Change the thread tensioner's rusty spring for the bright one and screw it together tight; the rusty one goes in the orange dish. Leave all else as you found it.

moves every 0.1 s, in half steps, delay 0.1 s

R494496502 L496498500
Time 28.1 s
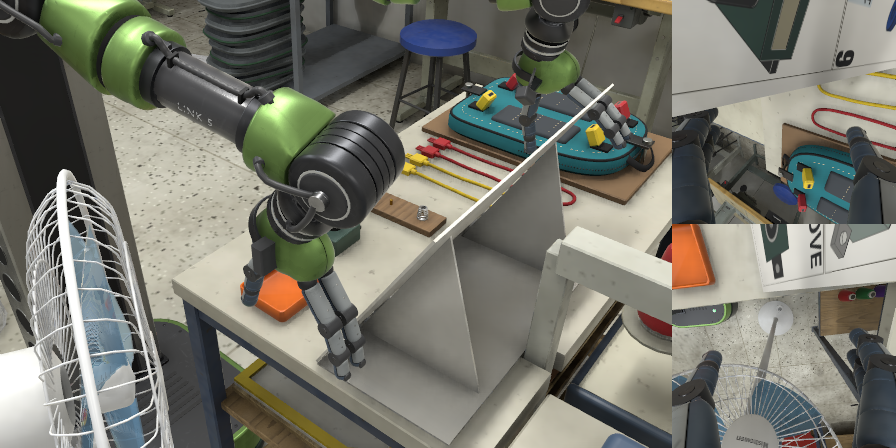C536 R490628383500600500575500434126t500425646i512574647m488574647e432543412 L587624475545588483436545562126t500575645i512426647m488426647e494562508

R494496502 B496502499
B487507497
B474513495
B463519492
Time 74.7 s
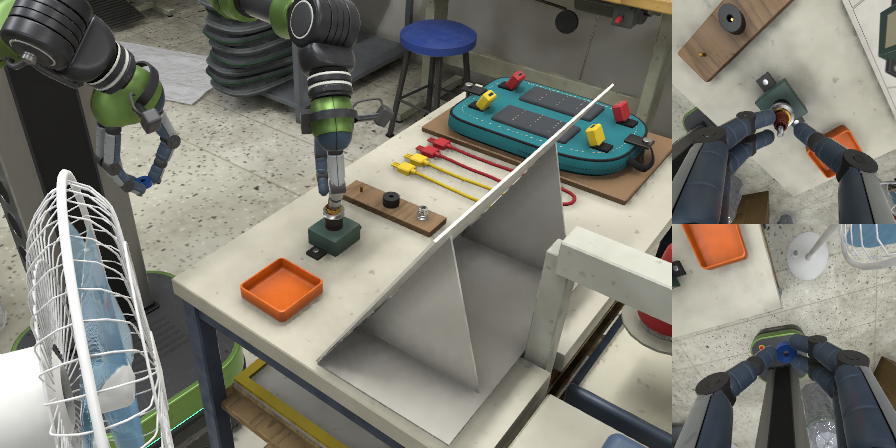C536 R438619443500600500424500435011t500486645i512514646m488513646e359583486 L499637460500600500514500401017t500518645i512483646m488484646e444577547

hold
L498500502
Lt500495500i500505500m500505500
hold
Lt500495500i500505500m500506500
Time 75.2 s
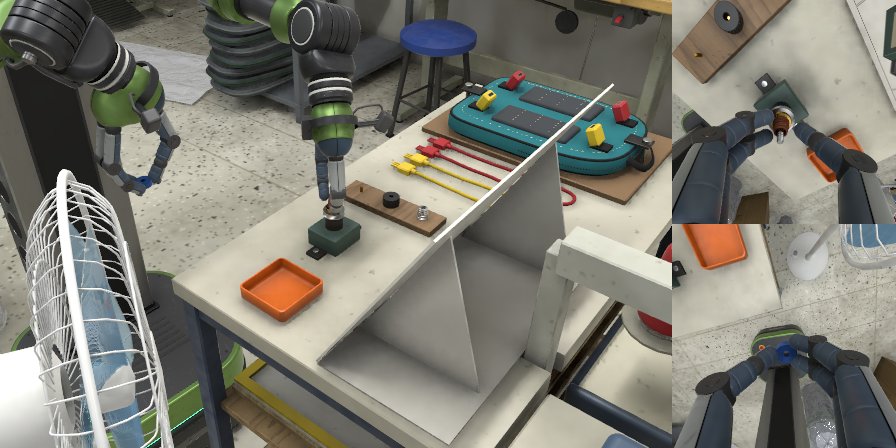C536 R438619443500600500424500435011t500486645i512514646m488513646e359583486 L499639460500600500514500401019t500519646i512482647m488482647e444577547

Lt500495500i500505500m500506500
Lt500495500i500505500m500506500
Lt500500499i500500499m500506500
Lt500500499i500500499m500507499
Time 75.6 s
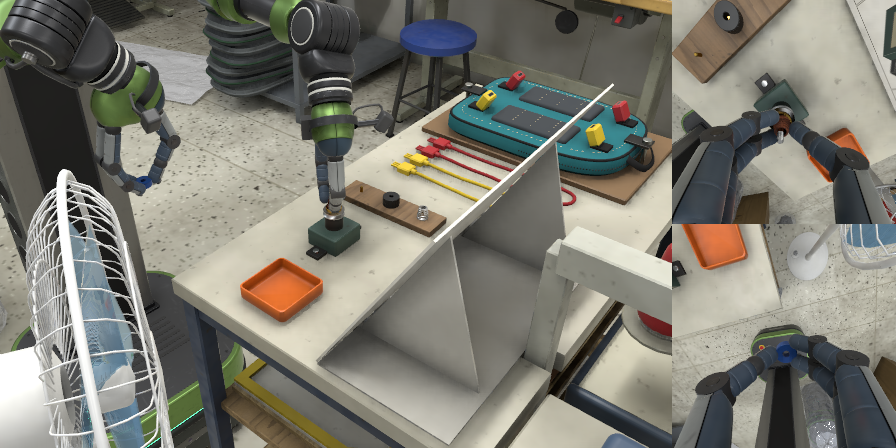C536 R438619443500600500424500435011t500486645i512514646m488513646e359583486 L499638460500600500514500401009t500513646i512487647m488489647e444577547

Lt500496499i500504499m500503499
Lt500492498i500507499m500504498
Lt500489497i500508498m500505497
L498492502i500508497m500506497
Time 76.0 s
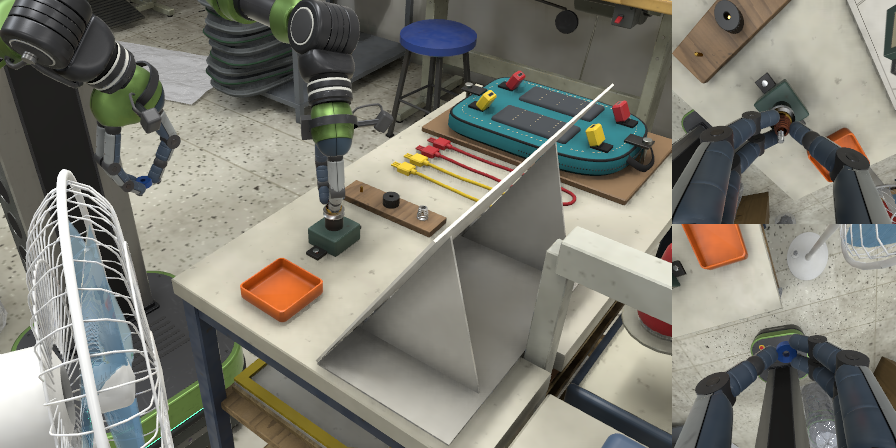C536 R438619443500600500424500435011t500486645i512514646m488513646e359583486 L499638460500600500514500401007t500513646i512487647m488491647e444577547

L498480502t500492497
L498458502i500509497
L498432502500502500500t500492497
L490422486
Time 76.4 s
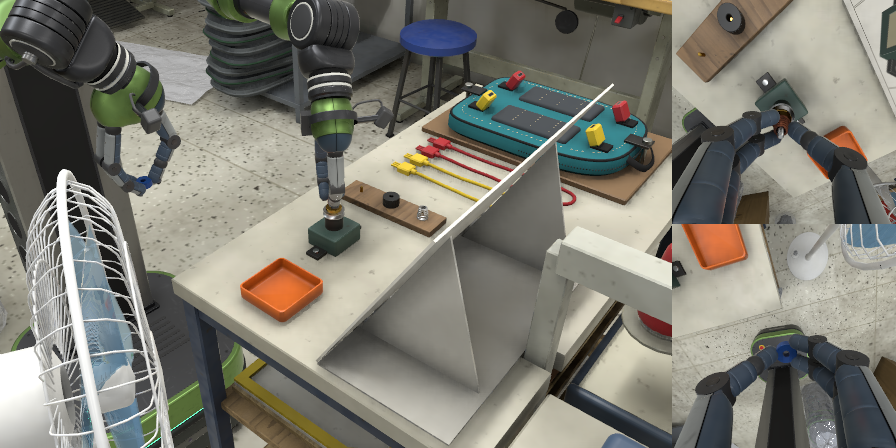C536 R438619443500600500424500435011t500486645i512514646m488513646e359583486 L499636460500600500515500401005t500512646i512487647m488491647e444577547

L475426459t500491496i500509496
Ri500491497 L458444429i500510496
L445468406m500506497
L439486394500502500500
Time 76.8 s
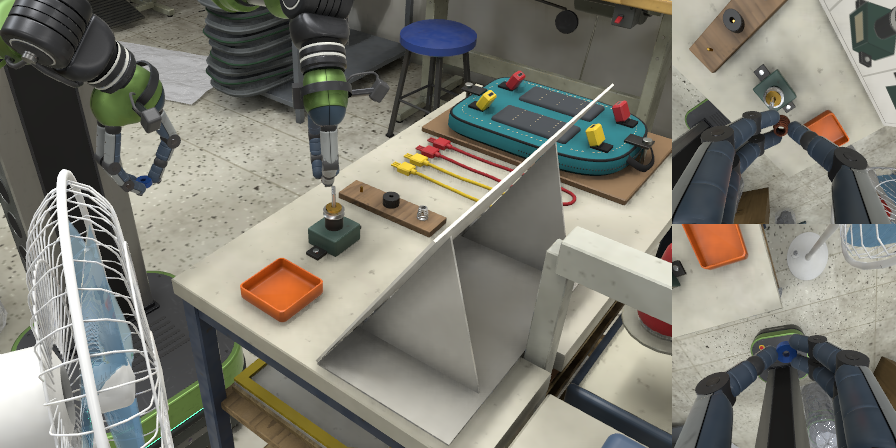C536 R438619443500600500424500435011t500486645i512514646m488513646e359583486 L496624455500600500514500401005t500512645i512487647m488491647e444576543

L435494390t500491496
L439512398t500490496i500511496m500507498
L449540416t500489495m500507497
L464568443
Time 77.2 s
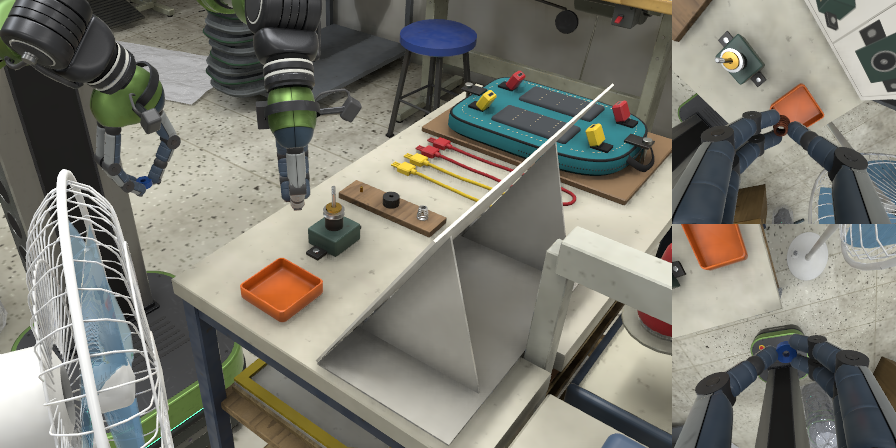C536 R438619443500600500424500435011t500486645i512513646m488513646e359583486 L486623437500600501513501401005t500512645i512487647m488491646e444570531

L481584471498502500500
L492582492t500490496i500512495
L500566502
L500544504
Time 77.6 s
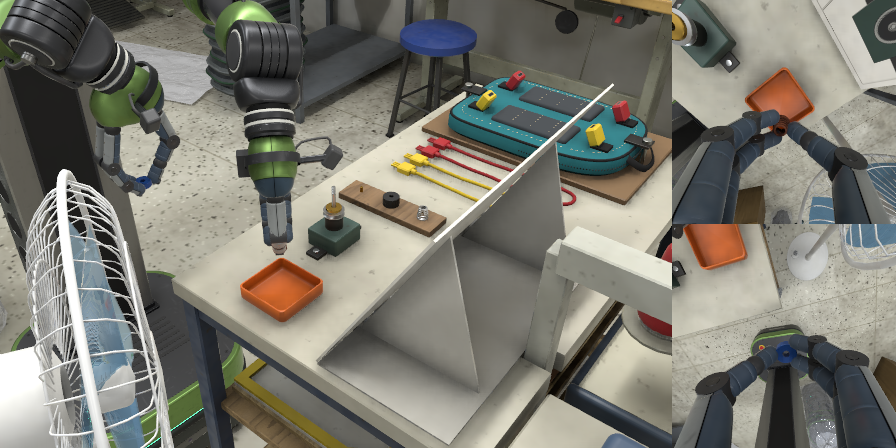C536 R437619443500600500424500435011t500486645i512513646m488513646e359583486 L482635429500600501512501401005t500511645i512487647m488491646e444565524

L500522502
hold
hold
L498500504
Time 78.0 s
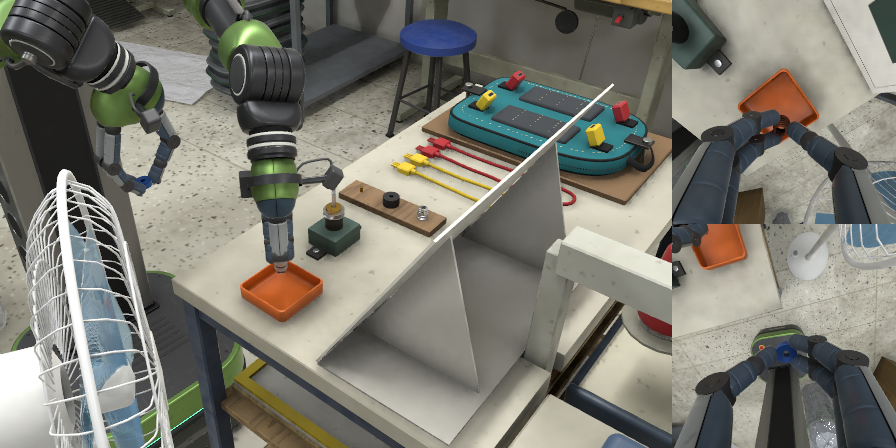C536 R438619443500600500424500435011t500486645i512513646m488513646e359583486 L482641429500600500512500401005t500511645i512487647m488491646e445564523

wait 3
L500498504
hold
hold
L500506504
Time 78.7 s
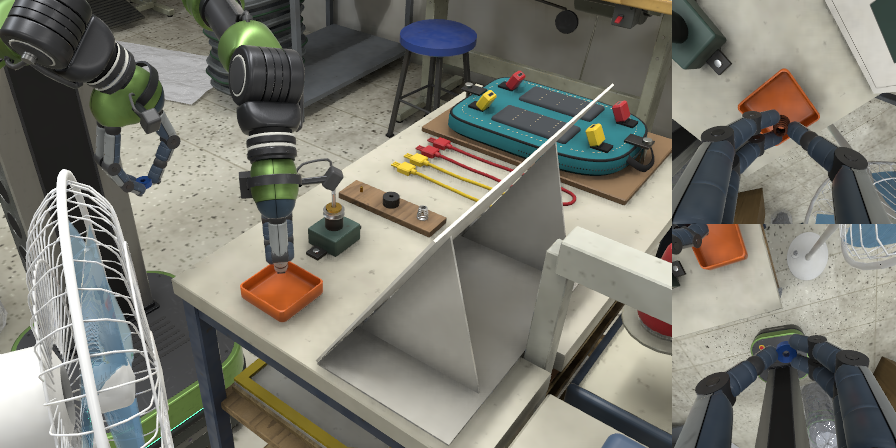C536 R438619443500600500424500435011t500486645i512513646m488513646e359583486 L482642429500600500512500401005t500511645i512487647m488491646e445564524

L500514504
L500526504
L500536504
L500544504
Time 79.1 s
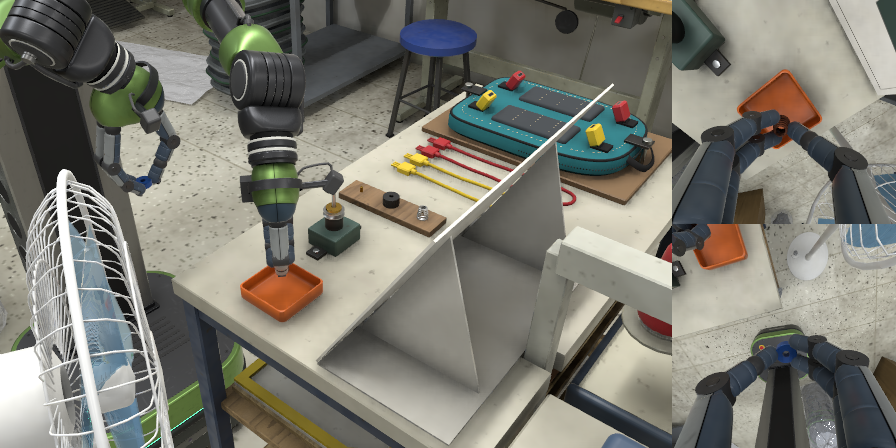C536 R438619443500600500424500435011t500486645i512513646m488513646e359583486 L482643430500600500512500401005t500511645i512487647m488491646e445564523

L500544502
L500536502500500500500
L498528504t500492497i500509496m500505498
L498516504t500497499i500503499m500502499
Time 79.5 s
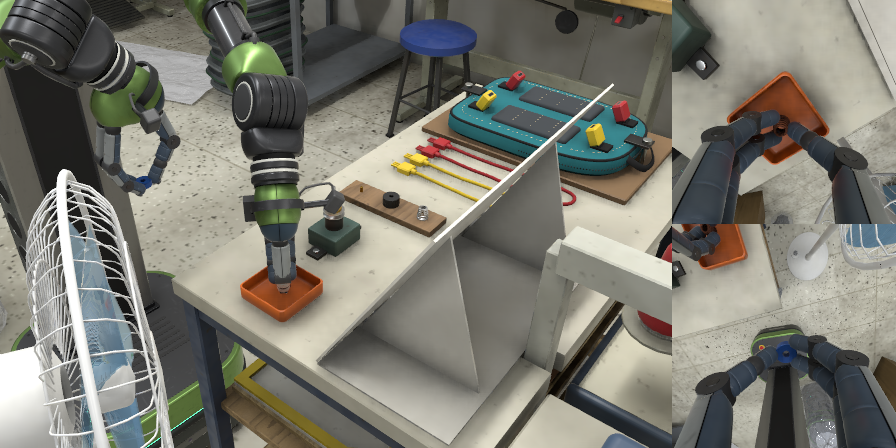C536 R438619443500600500424500435011t500486645i512513646m488513646e359583486 L482650429500600500512500401005t500511645i512487647m488491646e447560519

Lt500501500i500499500m500499500
Lt500502500i500498500m500498500
Lt500503500i500497500m500497500
Lt500504500i500496500m500496500
